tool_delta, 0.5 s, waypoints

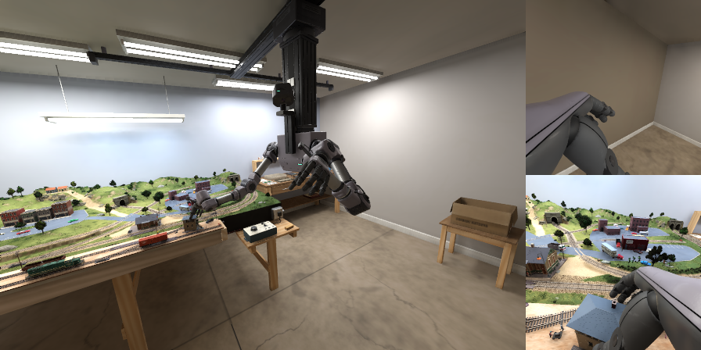R -520 477 1121, -49 87 -11, -21 0 98, 72, tips 15 5 124, 24 90 125, 5 92 125, -15 92 122, -37 87 110. L 94 138 514, -70 65 -30, -12 30 95, 96, tips 15 12 123, 26 -105 124, 5 -106 125, -16 -106 122, -40 -102 103. Base. Camera 566, -1 19 98, 100 6 0

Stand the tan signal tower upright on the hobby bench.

R500500528500500500490t500504500i500495500m500495500r500493500l500499500 L500500500 B500500500
